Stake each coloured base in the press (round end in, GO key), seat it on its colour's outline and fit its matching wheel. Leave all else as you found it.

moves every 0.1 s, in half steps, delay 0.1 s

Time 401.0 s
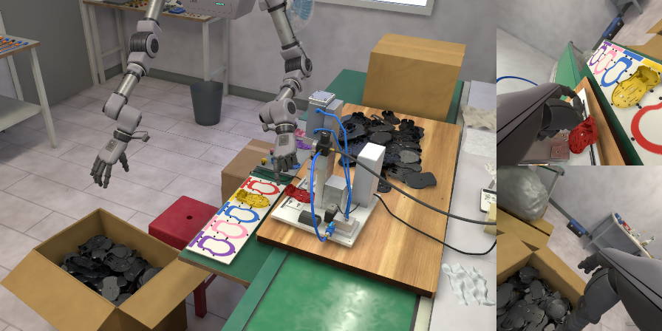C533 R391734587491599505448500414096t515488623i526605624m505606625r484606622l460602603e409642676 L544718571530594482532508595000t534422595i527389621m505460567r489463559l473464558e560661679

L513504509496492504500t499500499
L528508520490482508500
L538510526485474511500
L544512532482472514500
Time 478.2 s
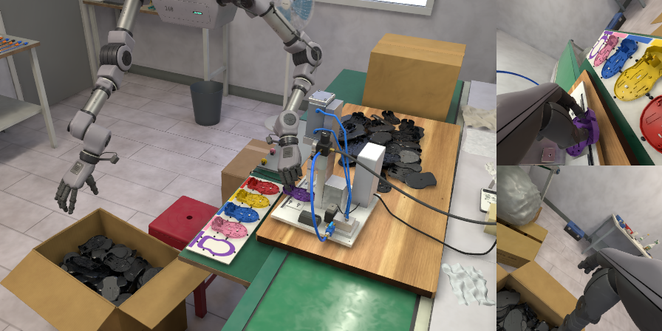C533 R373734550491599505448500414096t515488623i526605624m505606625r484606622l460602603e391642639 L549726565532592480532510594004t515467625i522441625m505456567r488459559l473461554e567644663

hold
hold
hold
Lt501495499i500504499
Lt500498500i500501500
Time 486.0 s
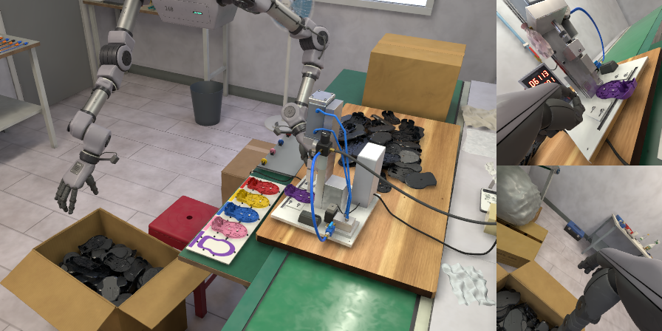C533 R373734550491599505448500414096t515488623i526605624m505606625r484606622l460602603e391642639 L564722592514595474457530585000t533422594i526390621m505460564r489463559l473464554e575629679

L469484523510508507500
L485494508
L496498502501502501500
L500500500
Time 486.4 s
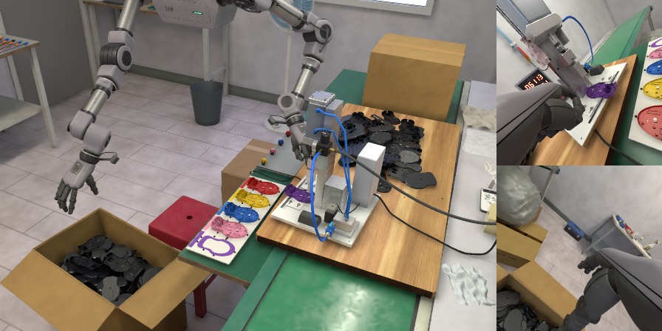C533 R372734550491599505448500414096t515488623i526605624m505606625r484606622l460602603e391642639 L560720595511597478460524588000t533422594i526390621m505460564r489463559l473464554e576626680

hold
hold
Lt499507508i500501501m500500501
Lt497527523i500503502m500499503r500499501l500500501
Lt491562532i500505503m500498507r500499503l500499502
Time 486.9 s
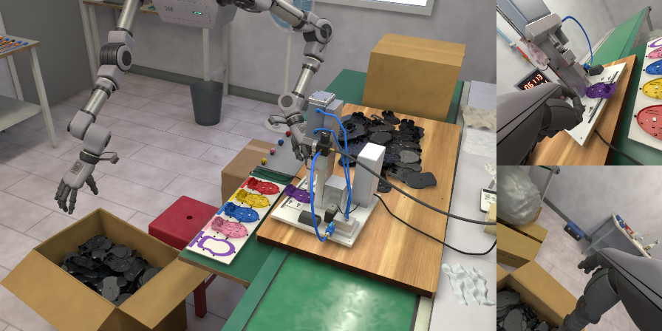C533 R373734550491599505448500414096t515488623i526605624m505606625r484606622l460602603e391642639 L560720595510597478460524588000t533425598i526390622m505460564r489463559l473464554e576626680

Lt486577522m500499507r500498506l500499504
Lt485562508m500497507r500498506l500499504
Lt489538496i500502501m500498505
Lt495517496m500498503l500499502
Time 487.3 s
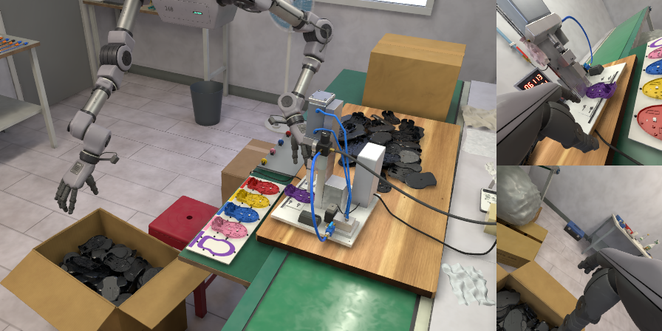C533 R373734550491599505448500414096t515488623i526605624m505606625r484606622l460602603e391642639 L560720595510597478460524588060t518501626i526394624m505458572r489461565l473463558e576626680

hold
hold
L500500497499502499500t500492501i500503501
L495500493500506497500t500488501i500506501
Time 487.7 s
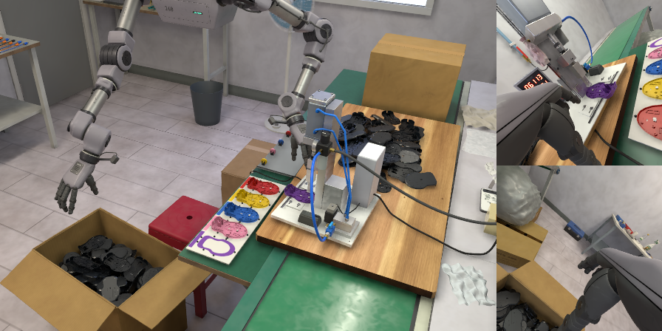C533 R373734550491599505448500414096t515488623i526605624m505606625r484606622l460602603e391642639 L560720595510597478460524588071t515512623i526395625m505457574r489460566l473462560e576626680

L489498482504512493500t500486501i499509501
L483496468507520490500t499488500i499510500
L478494459508528488500t499488500i499510500
L478494456508530485500t500488500i499511500
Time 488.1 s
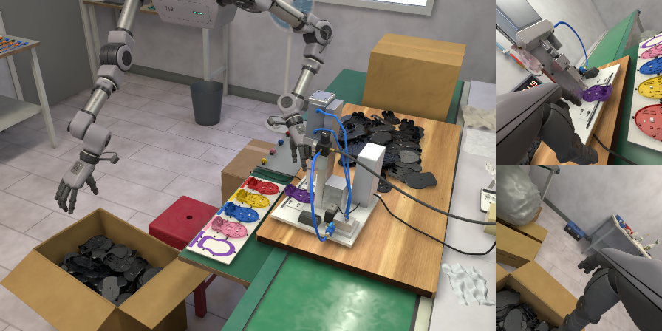C533 R372734551491599505448500414096t515488623i526605624m505606625r484606622l460602603e391642639 L557719590514597479472524593049t515496624i525407626m505457574r489460566l473462560e577627676

L476494455508530485500t500488500i499511500
L474496455508532485500t500489500i499511500
L474496455508532485500t500490500i499510500
L475496456509532484500i499510500
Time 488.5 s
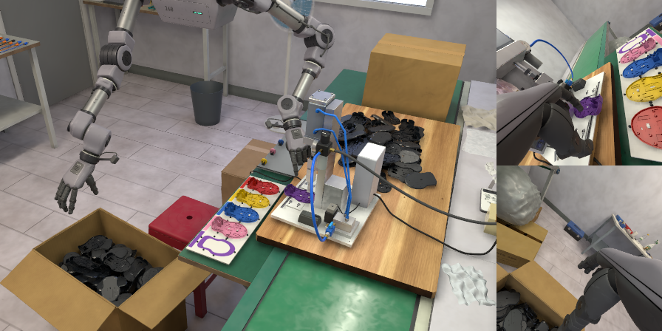C533 R373734550491599505448500414096t515488623i526605624m505606625r484606622l460602603e391642639 L552718580520596481497520598029t515482624i523420626m505457574r489460566l473462560e576631670

L475494456509532484500t501501500i500504499
L476494457508530485500t501486497i498518496m500500498r500500498l500500498
L478496459508528485500t500501500i500503500m500500499r500499500l500501500
L480496466506524487500t500496499i500504499r500499500l500501500
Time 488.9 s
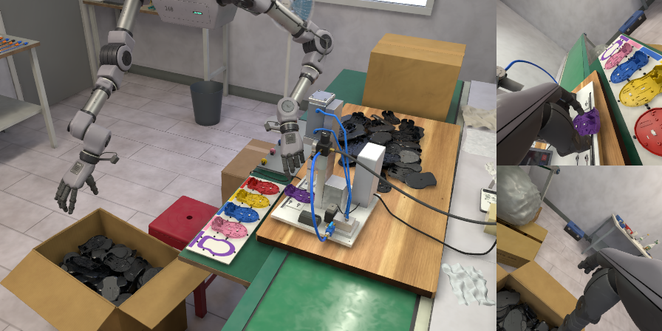C533 R373734550491599505448500414096t515488623i526605624m505606625r484606622l460602603e391642639 L547717571526595482521512597013t516473623i522434624m505456573r489460565l473462559e574635665

L486498477504518493500t499505501i500495502m500500501r500500501l500500501
L494498489501510496500
L500500497i500498501
L499500499
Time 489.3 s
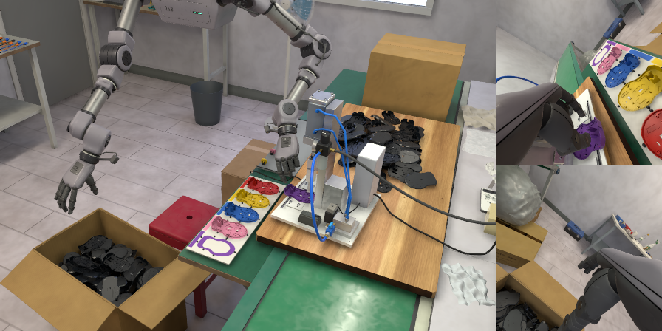C533 R373734550491599505448500414096t515488623i526605624m505606625r484606622l460602603e391642639 L545717567530594482532508594017t515476624i522431626m505457574r489460566l473463560e573637663

hold
hold
L516524491t500499500i500502500
L530548484503500500500t500495500i499505500
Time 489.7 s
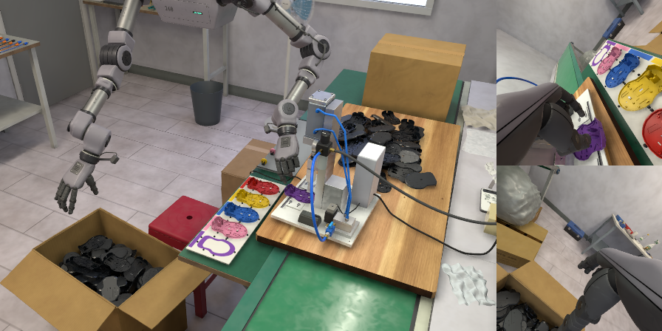C533 R373734550491599505448500414096t515488623i526605624m505606625r484606622l460602603e391642639 L545717566529594481532509594018t515476624i522431626m505457574r489460566l473462560e572638663

L526550486
L512536492i499505500
L504520498t500496500i499505500
Li499505500
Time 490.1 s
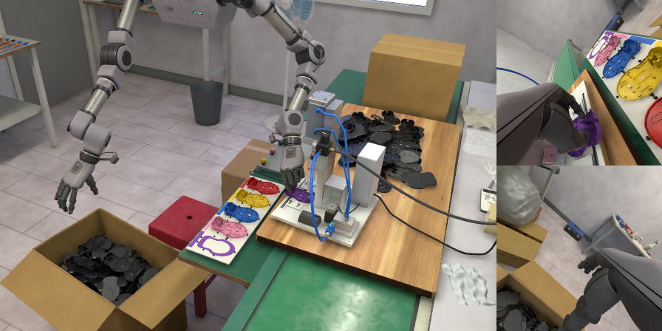C533 R373734550491599505448500414096t515488623i526605624m505606625r484606622l460602603e391642639 L550727564529594483532507594010t515472624i522436626m505457574r489460566l473462560e567644662

Lt500496500i499506500
Lt500496500i499506500
Lt500499500i499506499
Lt501498500i500504499
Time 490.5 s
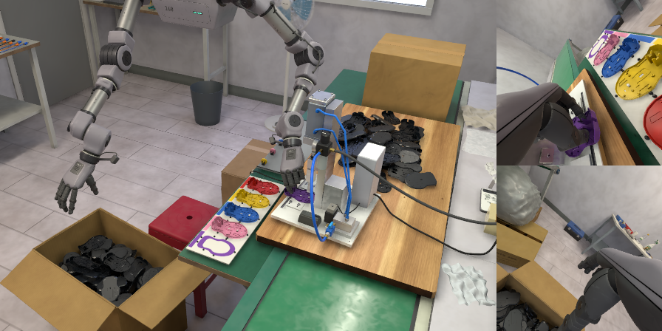C533 R373734550491599505448500414096t515488623i526605624m505606625r484606622l460602603e391642639 L550727564529594482532507594005t515469625i521441627m505457574r489460566l473462560e567644662

Lt501494498i500507497m500500499r500500499l500500499
Lt501489497i499510496m500500497r500500497l500500497
L499500501t501490497i499508497
L492496503497498500500t501495499i500505499m500500497r500500497
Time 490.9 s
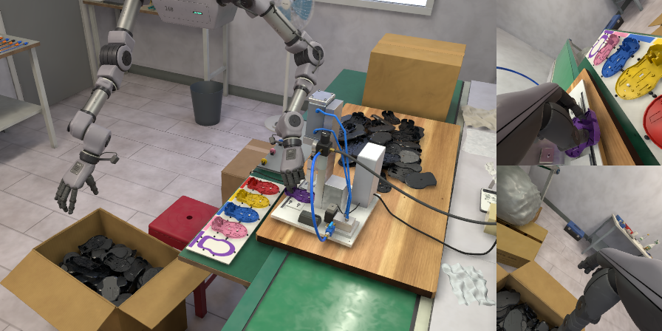C533 R373734550491599505448500414096t515488623i526605624m505606625r484606622l460602603e391642639 L550727564530594483532507594004t514469624i521443626m505456572r489460564l473462558e567644662

L478492513496496499500m500500497r500500497l500500498
L463490523494494497500i500505498m500500497l500500498
L446490530m500500497r500499498
L434490529499496499500
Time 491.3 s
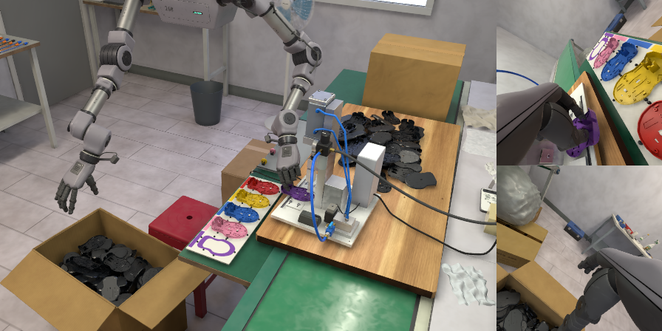C533 R373734550491599505448500414096t515488623i526605624m505606625r484606622l460602603e391642639 L544725567531593481529510595005t514469624i521442626m505456569r489460561l473462555e563647668

L428492505r500499499l500499499
L427496477500498500500
L428500446500498500500
L428504427500496500500
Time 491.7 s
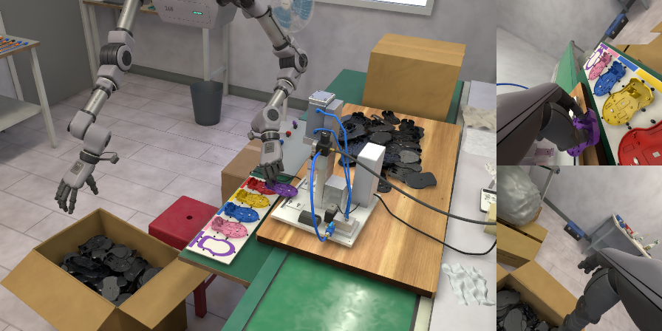C533 R373734551491599505448500414096t515488623i526605624m505606625r484606622l460602603e391642639 L529724566532593481528510596005t514469624i521442626m505456567r488459560l473462554e547658669

L426504420
L428504419500498500500t501494498i499506498r500500499
L428504419500496500500t501492498i499507498m500499498l500499499
L429504420i499508497r500499498l500499498
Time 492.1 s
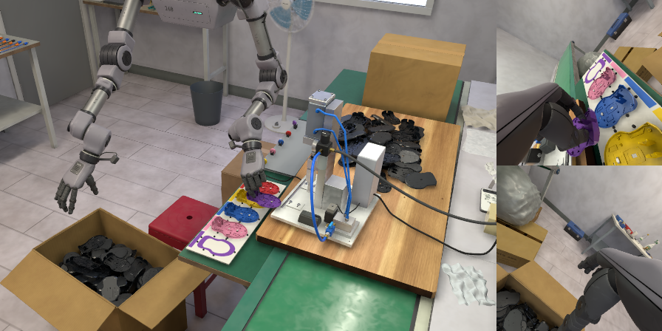C533 R373734551491599505448500414096t515488623i526605624m505606625r484606622l460602603e391642639 L513725549533593482525510596004t514469624i521442626m505456567r488459559l473461554e526668655

L428504422499498501500t502491498i499510497m500500497r500499498
L428504419499496501500t502490497i499511496m500500498r500499498l500499498
L428504419t503489497m500499498r500499498
L428504422499496499500
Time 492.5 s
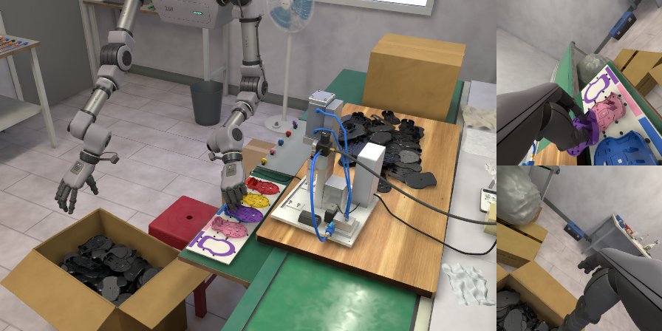C533 R373734551491599505448500414096t515488623i526605624m505606625r484606622l460602603e391642639 L498726532533593482523510597004t514468624i521443626m505456564r488458557l472460552e509669638

L429504423
L434506427500498500500
L447514439499498501500
L465524461
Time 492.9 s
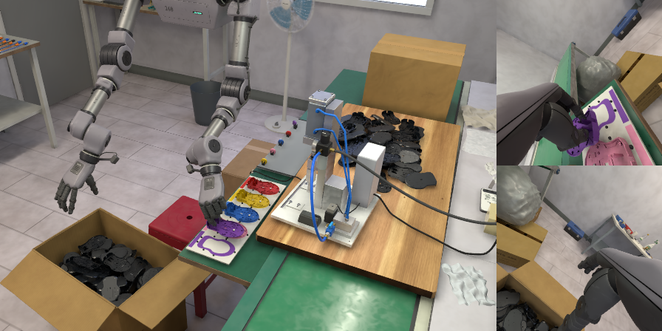C533 R372734550491599505448500414096t515488623i526605624m505606625r484606622l460602603e391642639 L483727515534593483521511597005t514468624i521443626m505455563r488457556l472460551e494663620

L483532482
L494534495
L500524500t502491498i499509497m500500499l500500499
L501512501t502494499i500506498
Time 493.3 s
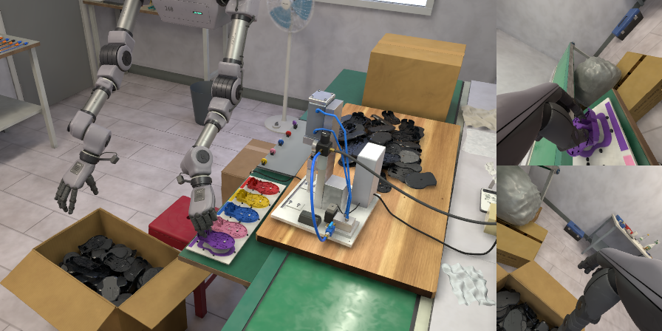C533 R373734550491599505448500414096t515488623i526605624m505606625r484606622l460602603e391642639 L480734511534593483520511597005t514468624i521443626m505455563r488457556l472460551e491660614

Lt502495499i500504499m500501501r500501501l500501501
Lm500501503r500501502l500501502
Lr500501503
Lm500500503l500500502
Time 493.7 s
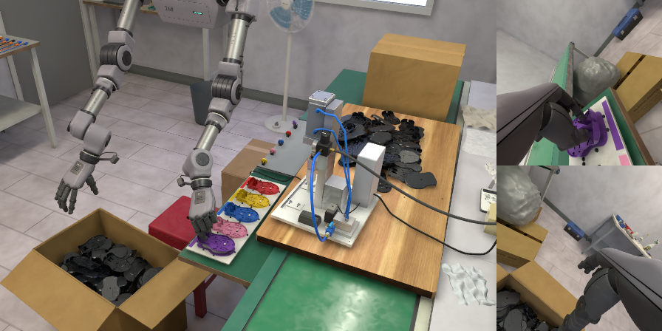C533 R373734550491599505448500414096t515488623i526605624m505606625r484606622l460602603e391642639 L480734512533593482520511597005t515469624i521442626m505456565r488458557l472461552e491659614

hold
hold
L500504500501502499500
L500506500500504497500
L499510499500504497500
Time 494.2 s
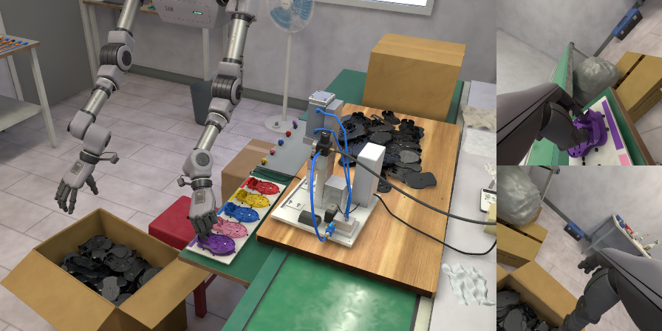C533 R373734550491599505448500414096t515488623i526605624m505606625r484606622l460602603e391642639 L480735512534592483521511597005t515468624i521442626m505455567r488458559l472461554e491659613

L500516500500504497500
L500514500
L500510500500502500500
L499506501
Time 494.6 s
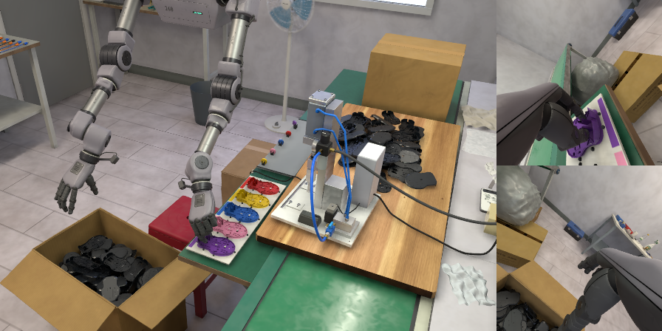C533 R373734550491599505448500414096t515488623i526605624m505606625r484606622l460602603e391642639 L480738512535592481524511597005t515468624i521442626m505455567r488458559l472461554e491658612

hold
hold
hold
Lt500496499
Lt500499500i500501500
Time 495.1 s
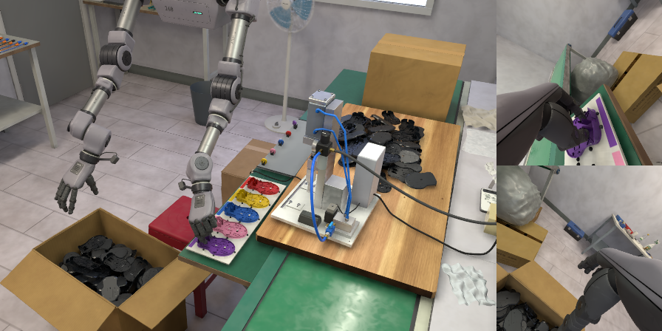C533 R373734550491599505448500414096t515488623i526605624m505606625r484606622l460602603e391642639 L480738512535592481524511597005t515468624i521442626m505455567r488458559l472461554e491658612

Lt500501500i500499500
hold
Lt500501500i500499500
Lt500501500i500499500
Lt500504500i500497500
Lt501508500i501492500m500500502r500501502l500501502
Lt501508500i501493500m500501505r500501504l500501504
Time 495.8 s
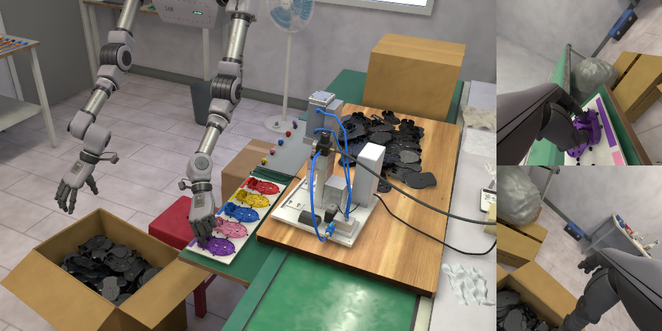C533 R373734550491599505448500414096t515488623i526605624m505606625r484606622l460602603e391642639 L480738512535592481524510597009t514471624i522439626m505455567r488458559l472461554e491658612

Lt501507500r500501505
L500502500t501505500i500499499m500501505r500501505l500501503
Lm500500503l500501502
hold
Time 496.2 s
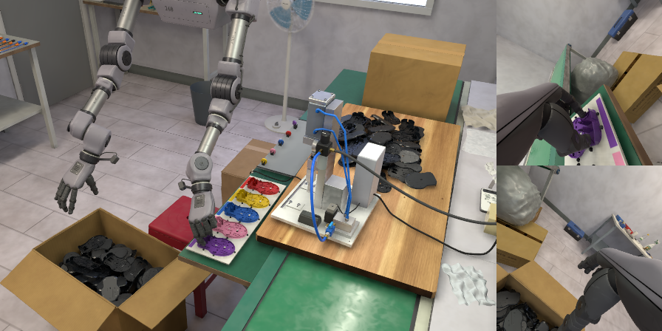C533 R373734550491599505448500414096t515488623i526605624m505606625r484606622l460602603e391642639 L480738511535592481524510597018t515478624i522433626m505457573r489460565l473462558e491658611

L501496501l500500501
L501486501t501501500
L502466504t500498500
L503450508500502500500t499496500
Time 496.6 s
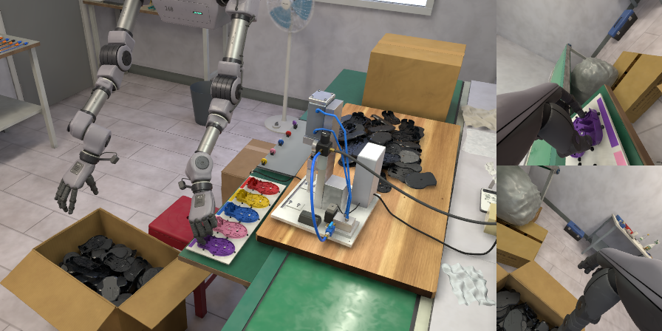C533 R373734551491599505448500414096t515488623i526605624m505606625r484606622l460602603e391642639 L480736512535592482524510597019t516479624i522433625m505456574r489460566l473462559e492660614

L510452533501506501500t499495500
L519466557503512503500
L527482584502518504500
L531492595500522506500
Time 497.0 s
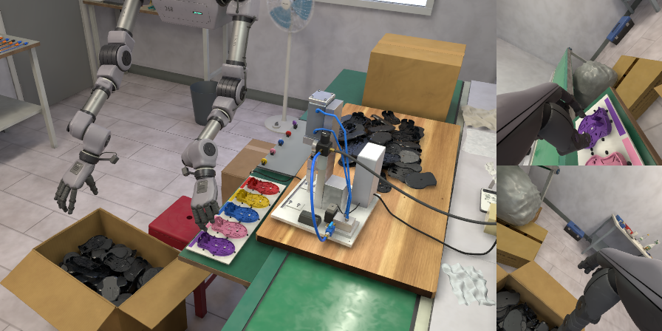C533 R373734550491599505448500414096t515488623i526605624m505606625r484606622l460602603e391642639 L482727520532593480530510595015t515474624i522433625m505456574r489460566l473462559e499667630

L535496602503522505500
L535496599505522507500
L534498600503522508500
L534498600502522507500
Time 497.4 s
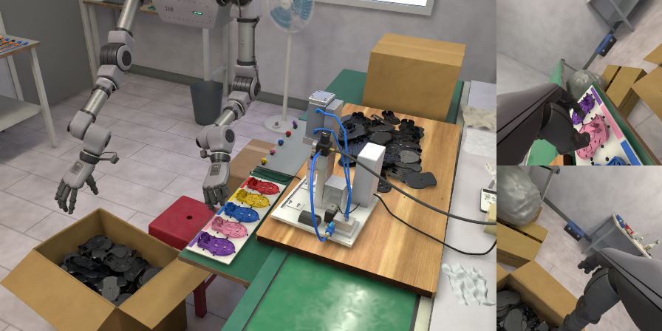C533 R373734550491599505448500414096t515488623i526605624m505606625r484606622l460602603e391642639 L489726542523595477545510589014t515474624i522433625m505456574r489460566l473462559e514670652

L535498602503522505500
L532498599505522507500
L532500599505522507500
L534500597503522508500
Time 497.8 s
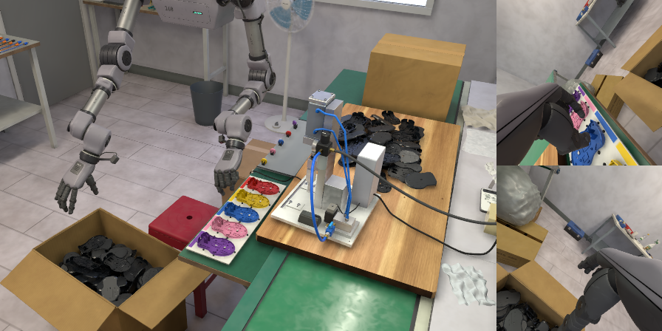C533 R373734550491599505448500414096t515488623i526605624m505606625r484606622l460602603e391642639 L495726563515596476558511580014t515474624i522433625m505456574r489460566l473462559e529665671

L533500592502520507500
L528498579503518505500
L515500552503512503500
L507500525
